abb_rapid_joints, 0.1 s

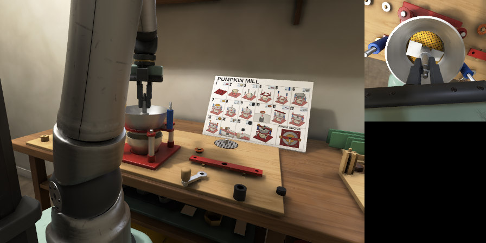R joints -74 -15 -49 117 -12 73 7, 361 90 992, 0 0 -100, 38 -92 0, 14. Torso joints 358. Base. Camera -199 -274 1117, 89 37 -26, 39 -92 5
MoveAbsJ [-73.8,-14.8,-48.7,116.7,-11.6,73.4,6.9], vmax, fine, tool0;
g_MoveTo 13.9;
Set_torso [357.6];
Set_base [0.0,0.0,0.0];

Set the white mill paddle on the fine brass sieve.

MoveAbsJ [-73.7,-14.6,-48.9,117.4,-11.5,72.6,6.7], vmax, fine, tool0;
g_MoveTo 0.0;
Set_base [0.0,0.1,0.0];
